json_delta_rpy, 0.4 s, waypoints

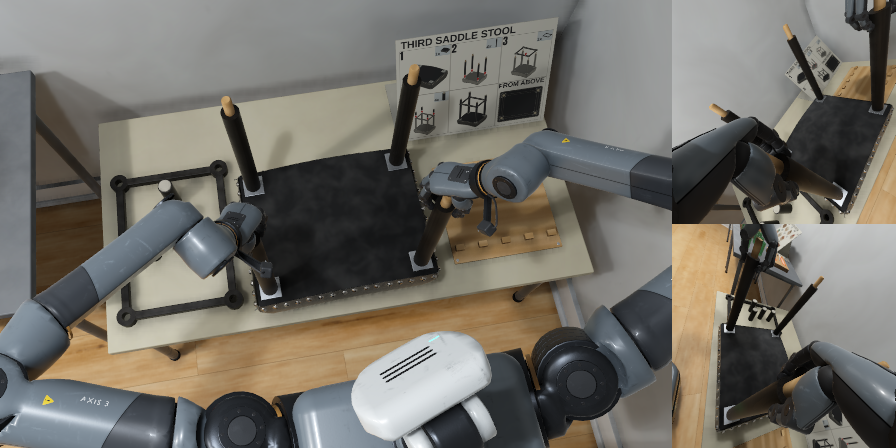R 442 -184 462, -8 -8 -99, 67 74 -12, 32, tips 17 23 124, 26 72 125, 6 71 125, -14 65 121. L 441 184 461, -9 3 -100, -91 41 9, 32, tips 16 -22 124, 26 -70 125, 6 -71 124, -14 -65 121. Base. Camera 55 98 1550, 34 -6 -94, -19 -98 0

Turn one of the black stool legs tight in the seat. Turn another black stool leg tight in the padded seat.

{"right": {"position": {"x": -1.7, "y": 0.7, "z": 0.6}, "rotation": {"roll": 0.3, "pitch": 0.2, "yaw": 34.8}, "grip": 0.40, "thumb": {"thumb_x": 0.0, "thumb_y": -3.5, "thumb_z": 0.2}, "index": {"index_x": 0.0, "index_y": 3.5, "index_z": 0.1}, "middle": {"middle_x": 0.0, "middle_y": 3.9, "middle_z": 0.3}, "ring": {"ring_x": -0.1, "ring_y": 4.9, "ring_z": 0.0}}, "left": {"position": {"x": 0.0, "y": -1.1, "z": 0.6}, "rotation": {"roll": -0.1, "pitch": 0.6, "yaw": 34.9}, "grip": 0.40, "thumb": {"thumb_x": 1.0, "thumb_y": 3.4, "thumb_z": 0.2}, "index": {"index_x": 0.0, "index_y": -3.4, "index_z": 0.2}, "middle": {"middle_x": 0.0, "middle_y": -4.7, "middle_z": 0.2}, "ring": {"ring_x": -0.1, "ring_y": -4.9, "ring_z": 0.0}}}
